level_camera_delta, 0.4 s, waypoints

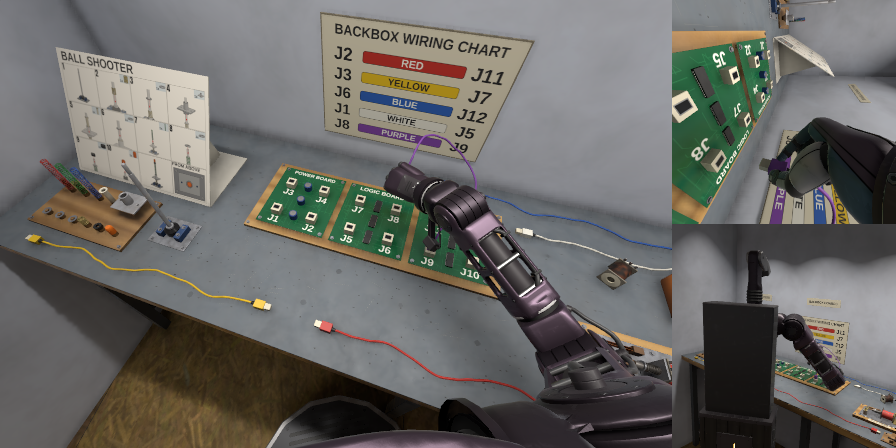R 139 481 455, 22 65 73, -90 -15 40, 5, tips 13 27 104, 13 50 105, 6 38 53, -8 36 47, -18 35 42. Base. Camera 1420, 0 81 59, 100 0 0

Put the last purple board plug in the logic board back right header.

R499544498502491490495t502520492i503481492m500500500r500500500l500500501 B500500500
